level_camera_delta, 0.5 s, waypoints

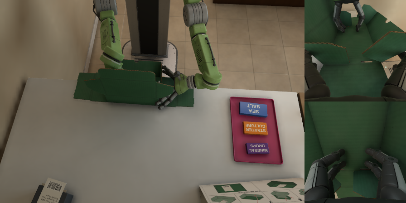R -162 1054 566, 0 100 0, -7 0 -100, 49, tips 18 -32 146, 18 33 146, -18 33 146, -18 -33 146. L 17 1053 573, -91 40 7, 11 8 99, 126, tips 18 101 127, 18 -102 129, -18 -102 129, -18 102 129. Base. Camera 1932, -1 90 43, 100 1 0

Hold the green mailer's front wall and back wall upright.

R500510502501500500497i500497501m500499500r500504500 L495497495506499508500t500499500i500500500m500513508r500480514 B501500500
